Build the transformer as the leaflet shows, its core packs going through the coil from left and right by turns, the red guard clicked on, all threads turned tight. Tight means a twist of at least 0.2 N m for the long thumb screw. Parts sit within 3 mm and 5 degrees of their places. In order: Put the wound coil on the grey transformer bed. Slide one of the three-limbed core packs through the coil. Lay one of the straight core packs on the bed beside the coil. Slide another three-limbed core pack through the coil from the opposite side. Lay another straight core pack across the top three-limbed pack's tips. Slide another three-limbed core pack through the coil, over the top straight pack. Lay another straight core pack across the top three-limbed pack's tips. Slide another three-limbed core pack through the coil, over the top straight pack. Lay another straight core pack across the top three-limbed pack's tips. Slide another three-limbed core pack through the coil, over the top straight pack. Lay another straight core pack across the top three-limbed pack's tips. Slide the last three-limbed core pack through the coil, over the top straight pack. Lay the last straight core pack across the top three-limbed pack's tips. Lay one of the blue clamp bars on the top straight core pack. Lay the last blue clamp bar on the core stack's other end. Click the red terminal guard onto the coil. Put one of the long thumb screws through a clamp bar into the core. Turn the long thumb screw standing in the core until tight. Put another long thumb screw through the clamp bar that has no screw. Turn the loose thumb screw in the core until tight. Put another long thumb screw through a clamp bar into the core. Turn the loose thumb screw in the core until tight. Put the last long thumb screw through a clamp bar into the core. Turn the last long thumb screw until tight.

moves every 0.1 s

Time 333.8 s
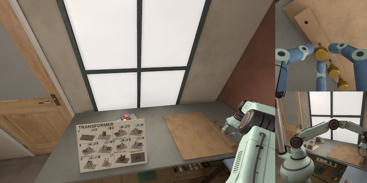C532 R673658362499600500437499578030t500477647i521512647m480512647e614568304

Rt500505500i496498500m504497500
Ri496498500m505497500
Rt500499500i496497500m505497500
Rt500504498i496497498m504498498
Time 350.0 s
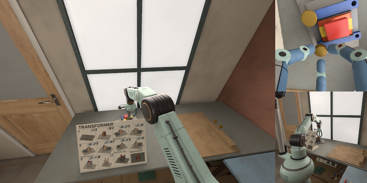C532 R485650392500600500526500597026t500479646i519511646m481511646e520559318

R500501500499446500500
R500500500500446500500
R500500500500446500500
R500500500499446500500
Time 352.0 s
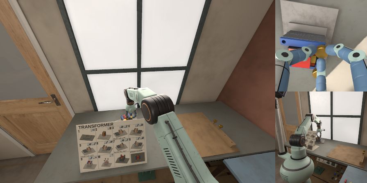C532 R485652393500600501516501401019t500483646i515509646m485509646e520560318

R500504500500523500500
R499503500500544500500t500504498
R499503500500553500500
R499503500500554500500i493499498m505497498
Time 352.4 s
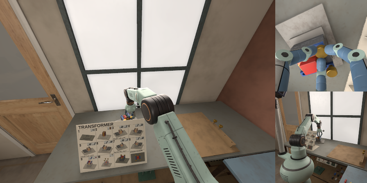C532 R485652392500600500455500411018t500483646i515507645m486509646e520560318

R500503500500555500500
R500503500500555500500m504497498
R499503500500556500500
R499503500500555500500
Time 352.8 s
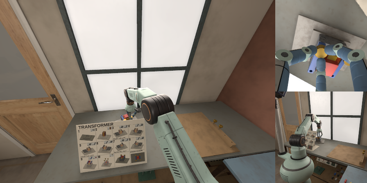C532 R485652392500600500404500473018t500483646i515507645m485508646e520560318

R499503500500554500500
R499503501500555500500
R499503501500556500500
R499503500500555500500
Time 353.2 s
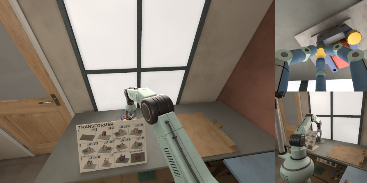C532 R485652392500600500415500552017t500483646i514507645m485508646e520560319

R499503500500555500500
R499503501500555499500
R499503501500555499500i494501499
R499503500500555500500
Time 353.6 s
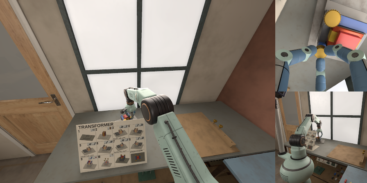C532 R485652392500600500480500598017t500483646i514507645m484508646e520561319

R500503500501555500500
R500503501501555500500i495500498m507497497
R500503501500555500500
R500503500500555500500
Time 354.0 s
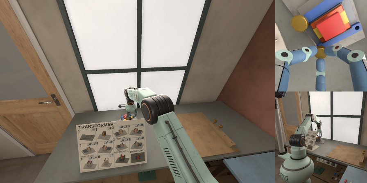C532 R485652392500600500558500581017t500483645i513508645m484508646e520560319

R500503500500554500500
R500503500500555500500
R500503500500555499500
R500503500500555499500
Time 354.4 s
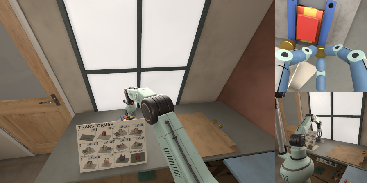C532 R485652392500600500599500512017t500484645i514508645m484508646e520560318

R499503500500555500500
R500503500500554500500
R500503500500555499500
R499503500500552499500t500502500i494499498
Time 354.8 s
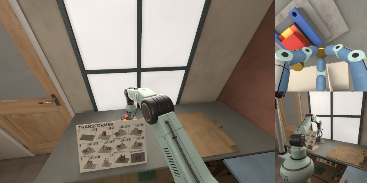C532 R485652392500600500577500437017t500484645i514508645m485509646e520560319

R499503500500532500500
R500503500500512500500
hold
hold
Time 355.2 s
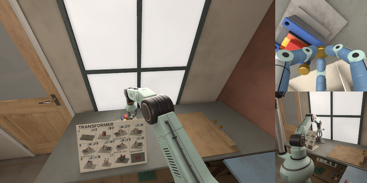C532 R485652393500600500564500423017t500484646i514508645m485509646e520560319

R499499500i495499499m505497498
R499495500500497500500t500501500i498500500m502499500
R500496500500478500500t500499500i502500500m498501500
R500498500500457500500t500496500i504501500m495503501
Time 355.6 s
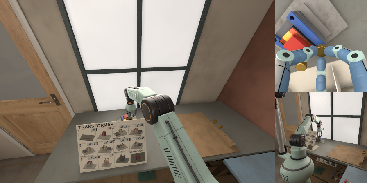C532 R485651392500600500581500441016t500484646i513508645m486508645e520560318

R500499500500449500500t500495501i505502501
R500499500499447501500t500496501
R500500500499446501500t500497501i503501501
R500501500500445500500
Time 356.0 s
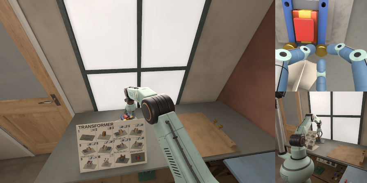C532 R485651392500600500598500518025t500479647i517510646m482510646e520559318

R500500500500446500500
R500500500500446500500
R500500500499447500500
R500500500499447500500
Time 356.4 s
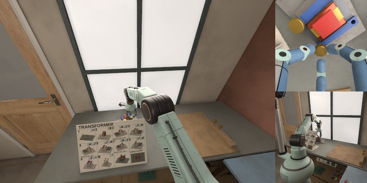C532 R485651392500600500554500584026t500479647i518510646m482510646e520560318

R500500500500447501500
R500500500500446501500
R500500500499446500500
R500501500499446500500
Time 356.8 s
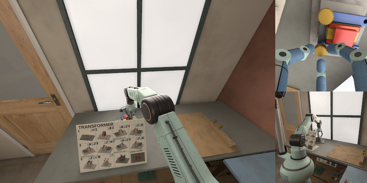C532 R485651392500600500475500597026t500479647i518510646m482510646e520560318

R500500500500447500500
R500500500500446500500
R500500500500446500500
R500500500500447500500
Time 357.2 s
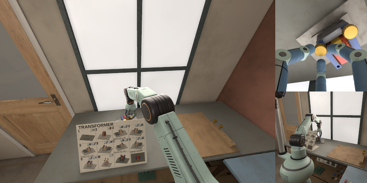C532 R485651392500600500417500556026t500479647i518510646m482510646e520560318

R500500500499446500500
R500500499499446500500
R500500500500447500500
R500500500500446500500t500501500
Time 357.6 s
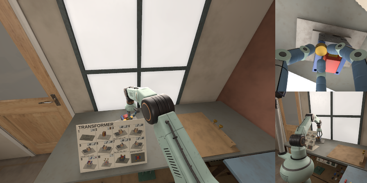C532 R485651392500600500405500468026t500479647i518510646m482510646e520559318

R500500500500446500500t500504498i495498498m504498498
R500500500500446500500t500502500i498499500m501499501
R500500500499447500500t500504498i495497498m505497498
R500500500499446500500t500508497i490494496m509494496
